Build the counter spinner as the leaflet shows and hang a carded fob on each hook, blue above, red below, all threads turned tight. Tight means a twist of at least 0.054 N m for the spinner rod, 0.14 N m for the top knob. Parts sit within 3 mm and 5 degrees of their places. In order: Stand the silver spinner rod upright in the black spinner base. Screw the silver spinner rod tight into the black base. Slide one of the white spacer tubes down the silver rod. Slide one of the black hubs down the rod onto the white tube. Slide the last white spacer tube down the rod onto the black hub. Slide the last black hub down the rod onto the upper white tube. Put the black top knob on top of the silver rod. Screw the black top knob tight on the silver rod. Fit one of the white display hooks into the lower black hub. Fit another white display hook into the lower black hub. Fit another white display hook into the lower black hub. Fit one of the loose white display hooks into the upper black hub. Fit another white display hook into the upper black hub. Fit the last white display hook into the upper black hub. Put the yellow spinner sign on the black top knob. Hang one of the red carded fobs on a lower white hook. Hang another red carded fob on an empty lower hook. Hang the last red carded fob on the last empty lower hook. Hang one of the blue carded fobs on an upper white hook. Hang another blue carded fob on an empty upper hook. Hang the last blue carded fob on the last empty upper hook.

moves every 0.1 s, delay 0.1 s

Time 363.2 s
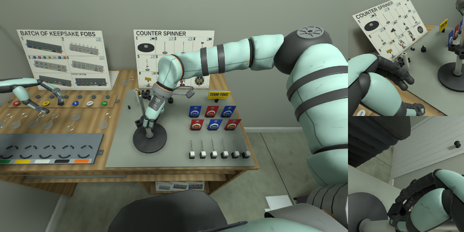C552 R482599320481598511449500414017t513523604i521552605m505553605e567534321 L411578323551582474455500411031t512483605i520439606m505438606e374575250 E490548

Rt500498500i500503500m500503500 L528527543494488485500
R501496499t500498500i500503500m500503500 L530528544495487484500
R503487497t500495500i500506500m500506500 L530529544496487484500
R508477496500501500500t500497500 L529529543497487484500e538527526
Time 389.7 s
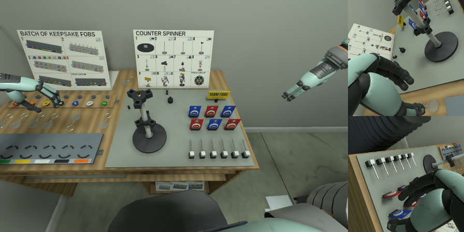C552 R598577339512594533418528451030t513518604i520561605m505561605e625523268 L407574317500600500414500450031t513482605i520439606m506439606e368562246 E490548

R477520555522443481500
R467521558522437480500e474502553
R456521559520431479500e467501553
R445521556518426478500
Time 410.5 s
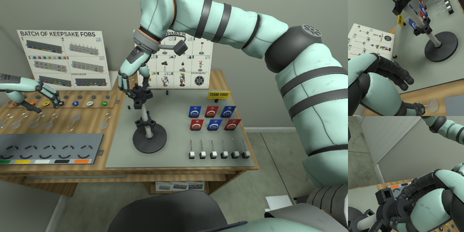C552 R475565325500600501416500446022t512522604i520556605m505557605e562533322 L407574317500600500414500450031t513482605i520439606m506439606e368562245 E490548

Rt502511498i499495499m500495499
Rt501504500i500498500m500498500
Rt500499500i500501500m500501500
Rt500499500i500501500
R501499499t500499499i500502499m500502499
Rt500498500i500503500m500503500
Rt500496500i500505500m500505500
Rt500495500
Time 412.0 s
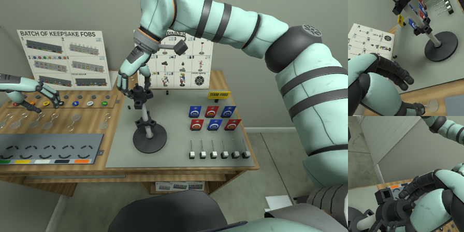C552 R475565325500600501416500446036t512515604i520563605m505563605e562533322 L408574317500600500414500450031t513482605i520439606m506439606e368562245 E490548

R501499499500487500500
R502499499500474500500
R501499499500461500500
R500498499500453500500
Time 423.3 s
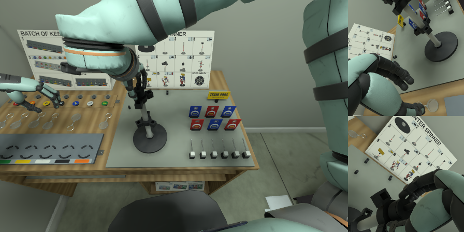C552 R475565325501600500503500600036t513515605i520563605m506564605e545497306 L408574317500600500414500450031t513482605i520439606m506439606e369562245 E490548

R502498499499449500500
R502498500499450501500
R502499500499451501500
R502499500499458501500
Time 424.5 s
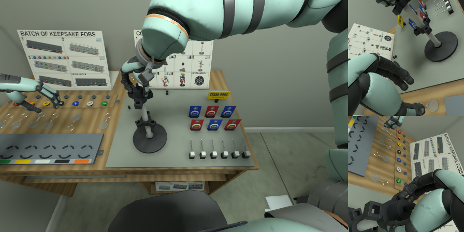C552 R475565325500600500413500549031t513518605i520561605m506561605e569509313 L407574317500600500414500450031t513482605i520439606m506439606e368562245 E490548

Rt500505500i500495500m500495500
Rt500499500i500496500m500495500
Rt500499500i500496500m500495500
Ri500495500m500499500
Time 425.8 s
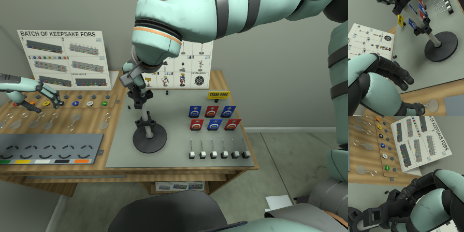C552 R475565325501600499444501583022t512521604i520555605m505556605e558501310 L407574317500600500414500450031t513482605i520439606m506439606e368562245 E490548

R502499499501552500500t502512497i499495499m500493498
R502499499500552500500t502514496i499494498m500492497
R502499499500552499500
R502499499500551499500
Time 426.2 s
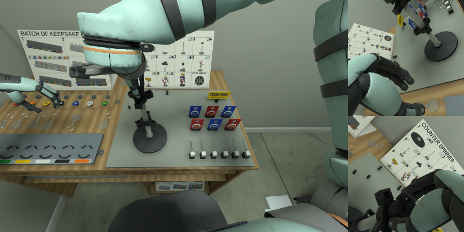C552 R475565325500600499519501598022t512521604i520555605m506556605e539496304 L408574317500600500414500450031t513482605i520439606m506439606e369562245 E490548

R501499498501551499500e460507490
R501499498501551499500
R502499498500551500500
R502499498500551500500
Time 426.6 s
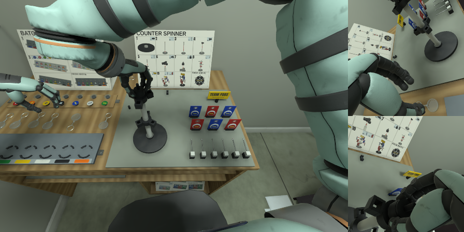C552 R475565325500600499583500555022t512521604i521555605m506556605e524499300 L408574317500600500414500450031t513482605i520439606m506439606e369562245 E490548

R501499498500551500500
R501499498500551500500
R502499499500551500500
R502499499500551500500
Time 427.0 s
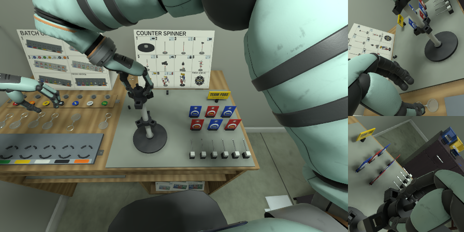C552 R475565325500600499598500480022t513521604i521555605m506556605e517507301 L408574317500600500414500450031t513482605i520439606m506439606e369562245 E490548

R501499498501550500500e509523518
R501499498501550500500
R502499499500551500500t501512498m499493498
R502499499500552501500t501513497m499492498
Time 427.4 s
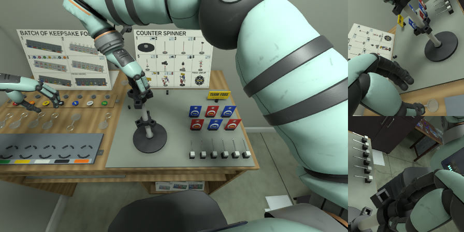C552 R475565325500600501555501417022t513521604i521555605m506556605e525517311 L408574317500600500414500450031t513482605i520439606m506439606e369562245 E490548

R502499498500552501500t501511498m499493498
R502499499500552501500t502513496m500492497
R501499499500552501500t502514496
R501499499500552501500
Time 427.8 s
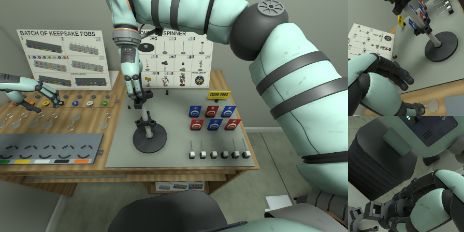C552 R475565325500600501480501402022t513521604i521555605m506556605e545527320 L408574317500600500414500450031t513482605i520439606m506439606e368562245 E490548

R501499499500550501500
R501499499500543501500
R501499499500533501500e525511501
R501499499500518501500
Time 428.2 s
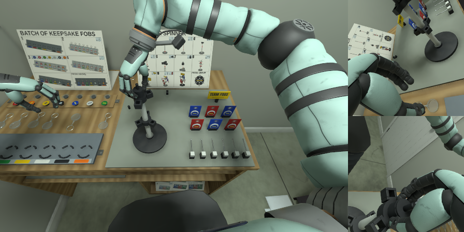C552 R475565325501600501422501438022t513521604i521555605m506556605e561533322 L407574317500600500414500450031t513482605i520439606m506439606e368562245 E490548

R501498499500506501500
Rt501512498m499493498
Rt501509498i499496499m499494498
hold
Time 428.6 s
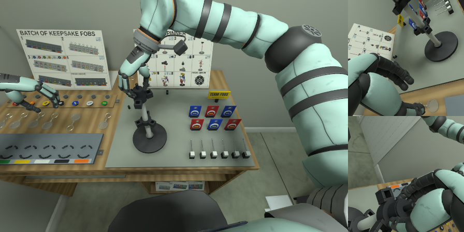C552 R475565325500600500416501446022t513521605i521555605m505556605e562534322 L407574317500600500414500450031t513482605i520439606m506439606e368562245 E490548

hold
Rt501510498
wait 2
Rt500505499i499498500m500497499 L510506502500501496500t500494500i500506500m500506500
Rt500500499i500499500m500499500 L521514505500504492500
Rt500499500i500501500m500501500 L532523509499507489500t500494500i500506500m500506500
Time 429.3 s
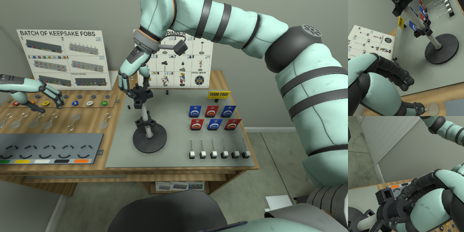C552 R475565325500600500416501446024t513520605i520556605m505556605e562533322 L412577318506600500412505452023t513479605i520443606m506443606e370566247 E490548

Rt500499500i500502500m500502500 L540530512499508486500t500499500i500501500m500501500
Rt500498500i500503500m500503500 L544532513498509484500t500495499i500503499m500503499
R501498499500498500500t500498500i500503500m500503500 L546534513497510484500t500498500i500502500
R501498499500487500500t500496500i500505500m500506500 L546534513497509484500t500497499i500503499
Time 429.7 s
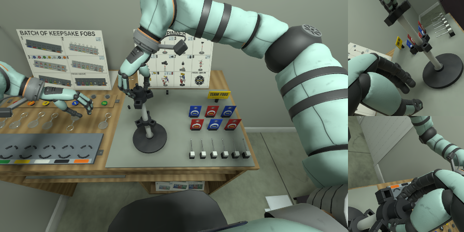C552 R475565325500600501416501445029t513517604i520558605m505559606e562533322 L431591324528596493410524464015t513475604i520447605m506447605e379581255 E490548

R501499498500474500500t500497500i500505500 L545534513497509484500t501492498i500504499m500504499
R501499498500461500500t500498500 L545535513496509484500t500498500i500501500m500501500
R501499499500452500500 L545535513496509484500t500494499i500502500m500503499
R500499499500449500500 L544534513495509485500t499504501i500498501m500498501
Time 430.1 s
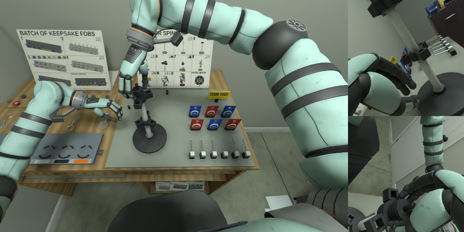C552 R475565325500600500458500409036t513515604i520563605m505564606e549530321 L451607329549585481414544475009t513470604i520449605m506449604e395594264 E490548

R500498498501448500500 L541534511495508487500
R501498498501449500500 L531532504498505492500
R501498498501449499500 L520529497
R501498497501448499500 L511523495500500500500
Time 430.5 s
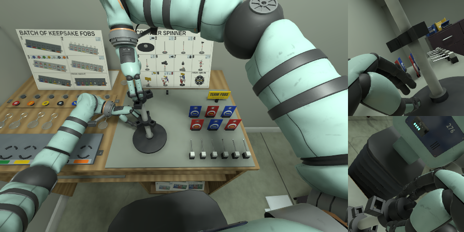C552 R475565324499600499534500406036t513515604i520563605m505564606e528519313 L465621331558577473419554480013t512474604i520447605m506447605e409600269 E490548

R500498497501448499500 L506516496
R501498498501448499500 L503511498
R502498499501448500500 L501508500
R503499500501448500500
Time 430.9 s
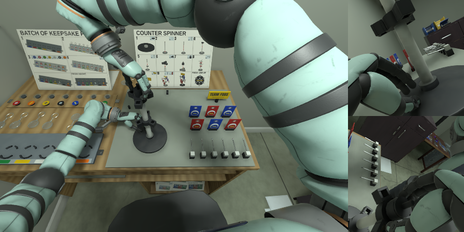C552 R474565324499600499591500458036t513515604i520563605m505564606e517509303 L467627332558576473419555480009t514469603i520447606m506447605e412602270 E490548

R504499501501448500500 Lt498506502
R503498500501449500500 Lt497508503
R502498500501449500500 Lt497510503
R501498499501449500500e522487504 Lt496511503
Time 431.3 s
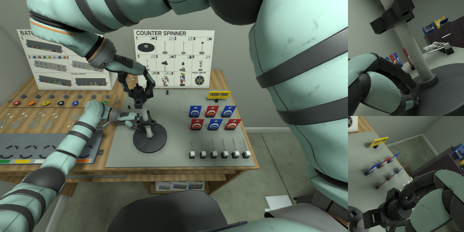C552 R475565325500600499594500535036t513515604i520563605m505564606e522500300 L467627332558577473419554480007t515468603i520447606m506447605e412602270 E490548

R501498499500449500500 Lt495513503
R501499500500449500500 Lt495514503
R502499500500449500500 Lt495515503
R502498500499450501500 Lt494516503
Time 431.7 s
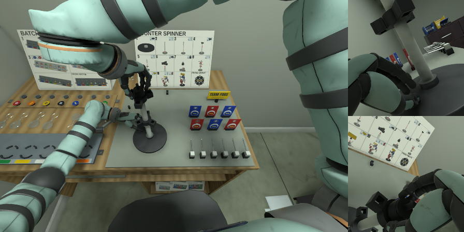C552 R475565325501600500540500592036t513515604i520563605m505564606e535496303 L467627332558577473419554480008t515468604i520447606m506447605e412602271 E490548

R501498500499450501500 Lt494517502
R501499500500449501500 Lt494518502
R502499500500449500500e547518517 Lt493519502
R502499500499449500500 Lt493519502
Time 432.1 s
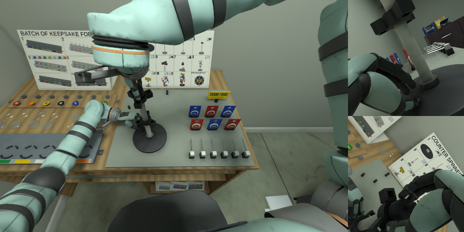C552 R474565325502600501464500593036t513515604i520563605m505564606e554500310 L467627332558577473419554479009t514470603i520447606m506447605e412602271 E490548

R501499501499451500500 Lt493520502
R501499502499458501500 Lt492520502
R500499502499468501500 Lt492521502
R500499501499483501500 L500504498t491521502
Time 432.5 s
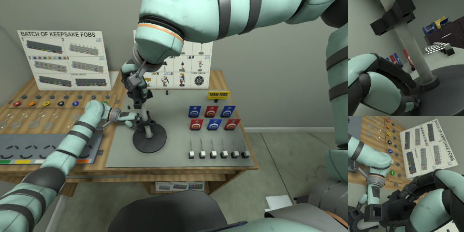C552 R474565325501600501415500553036t513515604i520563605m505564606e567509314 L467627332558577473419554479010t514471603i520447606m506447605e411602271 E490548

Lt491522502
R500499501499500500500 Lt491523502
R500499500
Lt491524502
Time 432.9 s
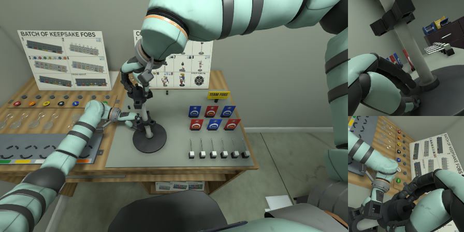C552 R474565325501600501413500549036t513515604i520563605m505564606e568510314 L467627332558577473419554480011t514471604i520447606m506447605e412602271 E490548

Lt491524501
Lt491525501
R499500501
Lt490526501
hold
Lt490527501
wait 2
Rt500506500i500495500m500494500
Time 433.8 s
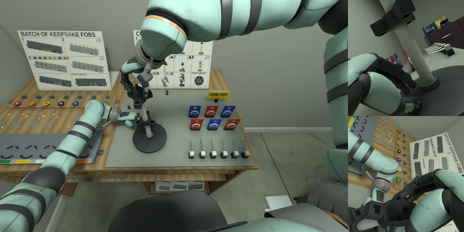C552 R474565325501600500413500549036t513515604i520563605m505564606e567510314 L467626332558577473419555480012t513472604i520447606m506447605e412602271 E490548

Lt490527500
Ri500495500m500494500
Rt500505500i500495500m500494500
Rt500504500i500495500m500499500
Rt500500499i499499500m500498499
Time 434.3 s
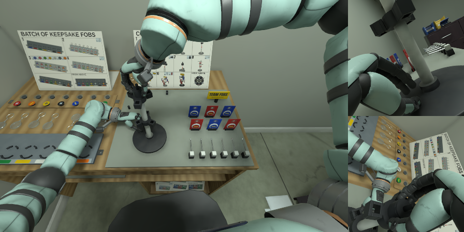C552 R474565325501600500413500549025t513520604i520557606m505558606e567510314 L467627332558577473419555480012t513472603i520447606m506447605e412602271 E490548

Rt501507498i499497499m500495498
Rt501515496i499494498m500491497
Rm500492497
hold
R499499500500507500500m499492497
R499499500500519500500
R500499500500533500500
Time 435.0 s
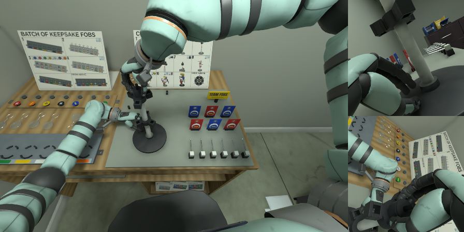C552 R474565325501600500417500556022t513522604i521556605m505557605e565508314 L467627332558577473419554480012t513473603i520447606m506447605e411602271 E490548

R499499500500544500500
R499499500500550499500t502515496i498493498m500491497
R499499500500552499500t502517495i498492498m500490496
R499499500501552500500t502519494i498491498m500489496
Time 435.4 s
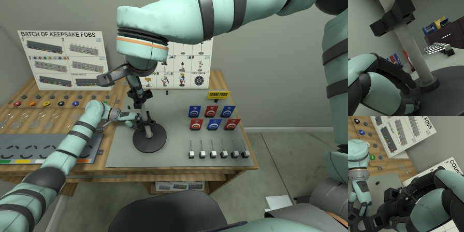C552 R474565325501600499470501595022t513522604i520556605m505557605e550499309 L467627332558577473419555480012t513472603i520447606m506447605e412602271 E490548

R500499500501552500500
R500499500500552499500
R500499499500552499500
R500499499500551499500 Lt490527501
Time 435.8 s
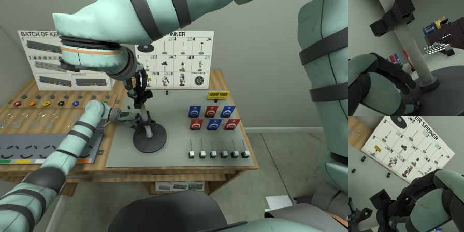C552 R474565326500600499547501588022t513522604i520556605m505557605e531497303 L467627332558577473419555480012t513472603i520447606m506447605e412602271 E490548

R500499499500551499500
R500500499500552500500 Lt489527501
R500500499500551500500
R500499499500551500500e482521503
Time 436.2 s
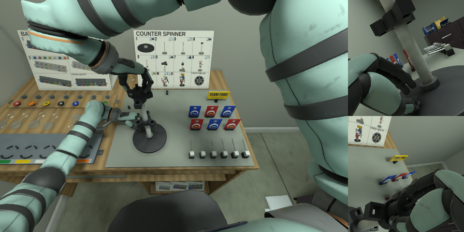C552 R474565325499600499596501528021t513522604i520556605m505557605e519503300 L467627332558576473419555480012t513472603i520447606m506447605e412602271 E490548

R500499499500551500500
R500500499500551500500
R500500499500551500500t499518494
R500500500500551500500
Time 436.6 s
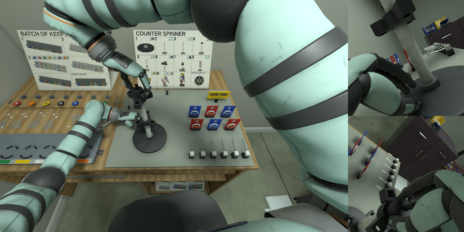C552 R474565325500600500588501452022t514522604i520556605m505557605e516511304 L467626332558577473419555479012t513473604i520447606m506447605e412602271 E490548

R500500500500551500500
R500500499499551501500
R500500499500551501500t499515496i499492498m500491497
R500500500500552500500t498514496i499493498m500492497
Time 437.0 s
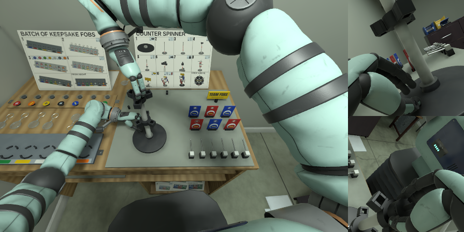C552 R474565325500600501529501404022t513522604i520556605m505556605e531521315 L467626332558577473419555479013t513473604i520447606m506447605e411602271 E490548

R500500500499552500500i499494498e549529520
R499500500500552501500t501517495i499493498
R499499500500552501500t504519495i499492498m500492497
R500499500499548501500t507519495m500491497 Lt489526501
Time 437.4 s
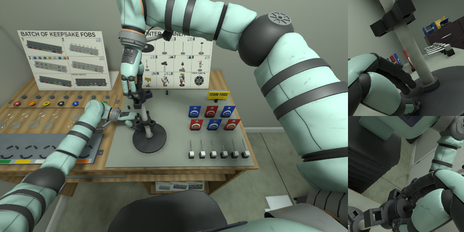C552 R474566325500600502453502412020t507523604i521555605m505556605e551531322 L467626332558577473419555480013t513473604i520447606m506447605e411602271 E490548

R500499500499539501500t509519495
R500499500499526501500t512518495
R499499500500512500500 Lt489526500
Rt514518494i497492497m499490496
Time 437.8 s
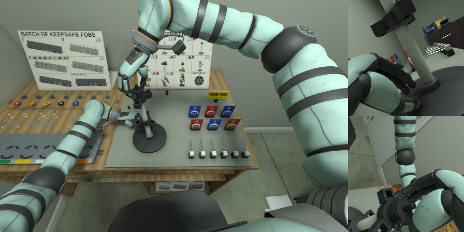C552 R474566325500600500416500445019t504523603i521554605m506556605e561534322 L467626332558577473419555480012t513472605i520447606m506447605e411602271 E490548

Rt515519494 Lt489526499
R500499500
Rt508510498i499496499m500495498
Rt499500500i501500500m501500500
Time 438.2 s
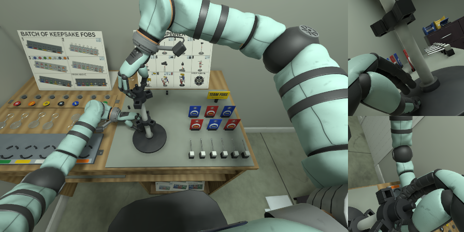C552 R474566325500600501416501445020t505523603i521555605m506556605e561534322 L467627332558577473419554480012t513472604i520447606m506447605e411602271 E490548

Rt500499500i501501500m500501500
Rt500499500i500502500m500502500
Rt501498500i500502500m500502500
Rt501498500i500503500m500503500
Rt504492500i499507500m500507500
Rt506493501i499507500m499506500 Lt490526500
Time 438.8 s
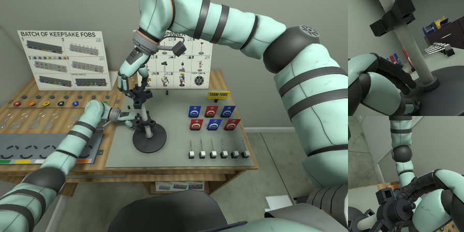C552 R474565325500600501416501446027t504520603i522558605m506560605e561534322 L467627332558577473419554480012t513472603i520447606m506447605e412602271 E490548

Rt507495501
Ri499502500
Lt490525501
Rt502500500
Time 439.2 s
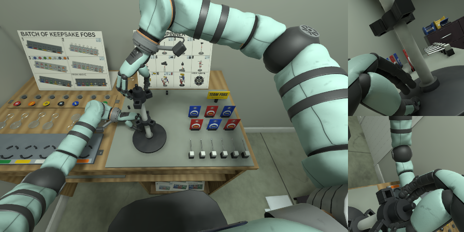C552 R474565325500600501416501446038t512514604i520564605m505565605e561534322 L467627332558577473419554480013t513473603i520447606m506447605e412602271 E490548

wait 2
R500493500 L498501499
R500482500 L497494500t490524502
R499472499 L493483501
R499464499 L489472503
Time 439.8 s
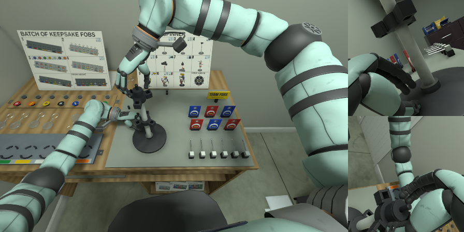C552 R474560325500600501416501446038t513514604i520564605m505565605e560530321 L466624332558577472418554479023t508483605i520447606m506447605e410601270 E490548

R500464498 L487463505t501500501
R501469497 L486459505t507484500e489485509
R501478498 L481459498503498500500t508480500
R501490499 L473462486507493501500t506485499
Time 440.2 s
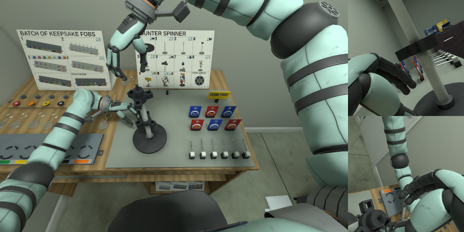C552 R474546325500600501416501446038t513514604i520564605m505565605e559522319 L460609334558577474418554480026t508486606i520447606m506447605e403595271 E490548

L465465476510490502500t503492499
L461467470513488503500
L460468467514487504500
L460469466513487505500e473499453
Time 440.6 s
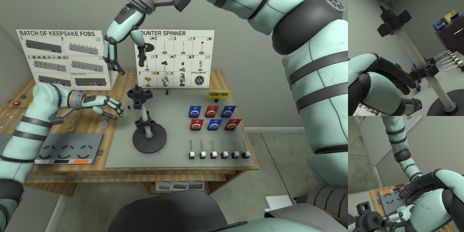C552 R474545325500600501416501446038t513514604i520564605m505565605e559522319 L445594324556582497420554475015t512475605i520447606m506447605e388595252 E490548

R502499499 L461469466513487506500e478496454
L462469467513487506500e480493454
L462469467512488507500e483490456
L461469467512488508500e487490458
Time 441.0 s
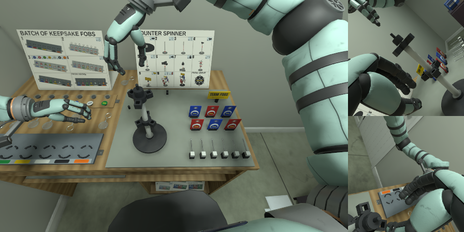C552 R474545325500600501416501446038t513514604i520564605m505565605e559522320 L426581311546585525420552469014t512474605i520447606m506447605e379593232 E490548

L461469468512487509500e491490459
L462470468511487509500e494490462
L464471470510488509500e496491467
L467473472509488509500e498492473
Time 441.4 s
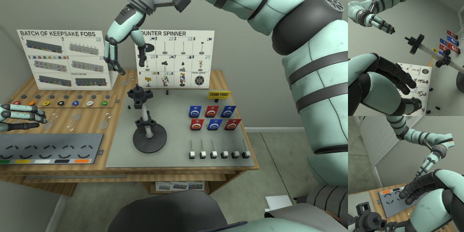C552 R474545325500600501416501446038t513514604i520564605m505565605e559522320 L408568298528583548421548462014t512474605i520447606m506447605e376589215 E490548

L473477477507490508500
L480482482505493507500
L487489489503495505500
L495495495
